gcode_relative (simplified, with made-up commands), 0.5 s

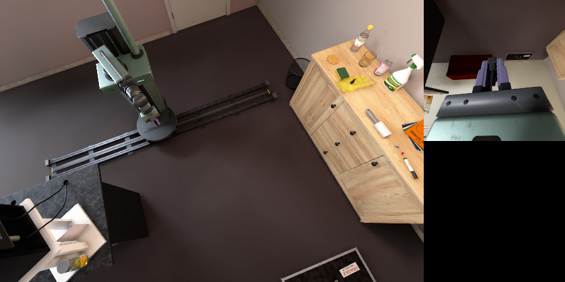R 504 162 1032, 38 10 -92, -25 97 0, 13. Base. Camera 1192 396 2144, -37 5 -93, 32 94 -8

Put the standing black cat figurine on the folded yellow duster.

G91 G1 X0.0 Y0.0 Z0.0 A0.0 B0.0 C0.0 S3.6
M100 (base) -1.9 91.7 0.2
